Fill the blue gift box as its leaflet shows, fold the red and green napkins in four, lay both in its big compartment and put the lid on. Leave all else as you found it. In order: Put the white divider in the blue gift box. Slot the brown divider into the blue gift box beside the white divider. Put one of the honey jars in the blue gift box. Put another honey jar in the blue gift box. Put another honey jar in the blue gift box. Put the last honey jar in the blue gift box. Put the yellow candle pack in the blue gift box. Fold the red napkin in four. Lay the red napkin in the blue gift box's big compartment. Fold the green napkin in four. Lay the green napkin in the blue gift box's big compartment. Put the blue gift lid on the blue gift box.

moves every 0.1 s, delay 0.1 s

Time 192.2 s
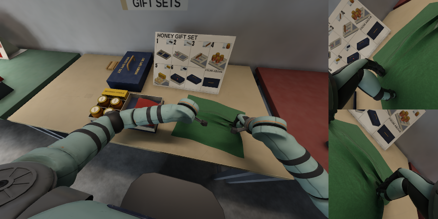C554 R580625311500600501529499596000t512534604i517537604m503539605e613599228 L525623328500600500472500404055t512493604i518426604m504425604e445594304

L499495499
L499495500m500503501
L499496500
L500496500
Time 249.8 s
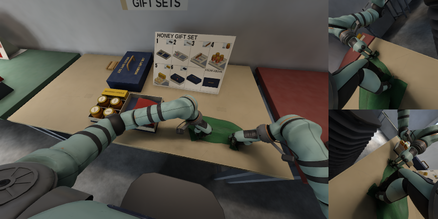C555 R572624291500600500404500528000t513527604i517540605m502540605e612602220 L537624301500600500404500528000t514473604i518460605m503462605e445596302

R503500498t500477500i500525500m500525500 L495500501t499523501m500473501
R503500498t500483500i499521498m502519499 L495500501t499522500i498477499m501479499
R503500499t500493500i500517497m503517498 L495500501t500509499i498482497m501483497
R503500499i500513497m503514498 L495500501t500501499i498486497m501487497
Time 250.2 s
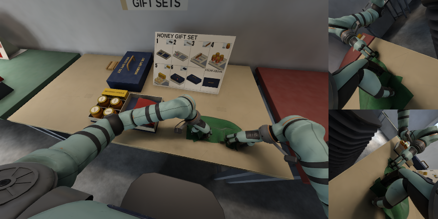C555 R574624290500600500404500528044t513510604i518566605m503566605e612601219 L535624301500600500404500528045t513491605i518434606m503434605e443596302

R503499498i500509498m502510499 L495499501t500498500
R503499498i500498501 L495499500i501502501m500502501
R503499498i500493502m499501501 L495499500i501507502m499507502
R503499498i500492502m499498501 L495499501t500494500i501509502m499502502
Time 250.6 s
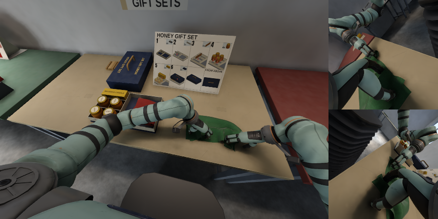C555 R575625289500600500404500529058t513508605i517579603m506579603e613601218 L534624302500600500404500528058t512492604i516422603m504422603e442596301

R503499498i500494502m499496502 L495500501t501488499i500510501m500502501
R503500498i500495501m499495502 L495500501t501484498i500511500m500503500
R503501499i501495501m498495502 L495501501t501489499i500508500
R504501499m498495501 L495500501t500495500m500504500
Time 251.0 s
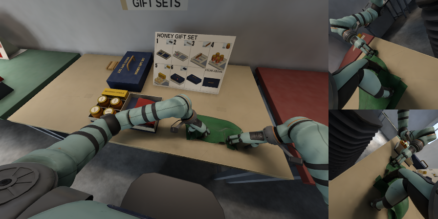C555 R577624289500600500404500529054t513508605i517572606m505576605e613600217 L532624302500600500404500528040t513482604i517433605m504427605e440596302

R504500498i501496500m498495501 L496500500m500503500
Lt500501500
Rm499496500 L498500500t500502500m500502500
Rm500497500
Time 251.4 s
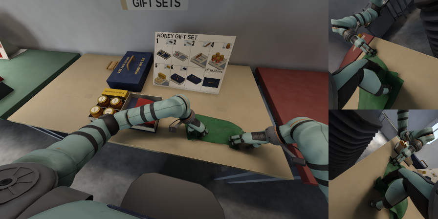C555 R578624289499600500404499528049t513508605i518568606m503571606e614600216 L531624303500600500404500528031t513477604i517436605m504431605e439596302

Ri500501500 Lt500502500
hold
Lt500502501
R500497499t500497500i500505500m500502500 L499496500t500503501i501500500m500500501
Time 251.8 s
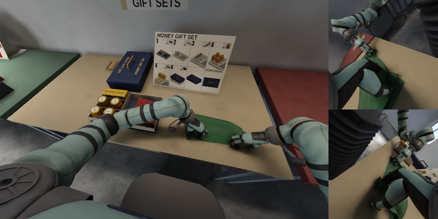C555 R578624289500600500404499529049t513508605i518568606m503570605e614600216 L530624303500600500404500528033t513479603i517436605m504432605e439596302

R501488499i500506500 L498488500t500507501i501496500m500498500
R502478499m500503500 L496478500t500512500i500491500m500495500
R503471498i500502500 L495471500t500513500i500490500m500495500
R503470497e512483506 L495470500
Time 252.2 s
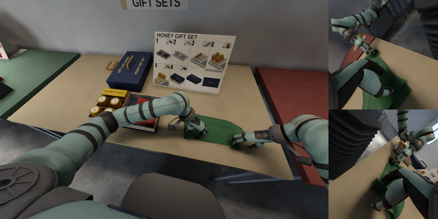C555 R579620288500600500404500529054t513506605i518573606m503572605e616596216 L530620303500600500404500528042t513486605i518433605m504430605e438593303

R502473498 L495474500i500497500
R501480499 L496481500
R500490499 L497490500
hold
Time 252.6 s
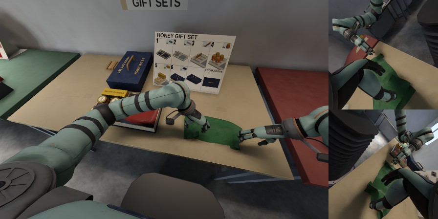C555 R580609288500600500404500529056t513505605i518574606m503573605e621589218 L528609303500600501404500528056t513495604i518426605m504427605e437587308

hold
R493504498t500501500i500499500m500498500 L505503496t500497500i500503500m500502500
R487509498t500507500i500493500m500492500 L510508493t500491500i500508500m500508500
R486511498t500511500i500489500m500488500 L511510493t500487500i500513500m500512500
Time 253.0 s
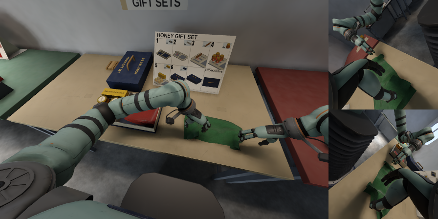C555 R580609288500600500404500529055t513505605i518574606m503573605e621590218 L529609303500600500404500528055t513495604i518427605m504427605e438587308

R487512498t500511500i500489500m500489500 L510511494t500496500i500505500m500506500
R491513498t500509500i500495500m500495500 L506513496t500493499i500504499e507512491
R495513499t500503500i500495500m500497500 L503513497t499500500i500502500m500502500
R498513499t500499500i500497500e491512498 L500512498t500497500i500504500m500504500
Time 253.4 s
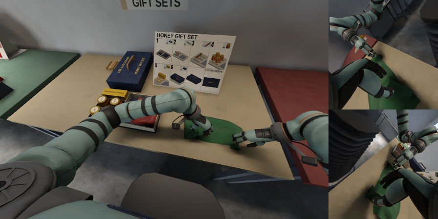C555 R575615287500600500404500528033t513516605i518563606m503561605e618594218 L533615301500600500404500528037t513485604i518436605m504436605e442591305

R499511499t500505499i500493499m501497499e492511498 L499510499i500501500m500501500
R499506499t500502500i500499500m501500500 L499505499t501487498i500507499m500504499
L499501499t500499500i500501500m500502500
Ri500502500m500501500 Lt500495499i500503500m500503500
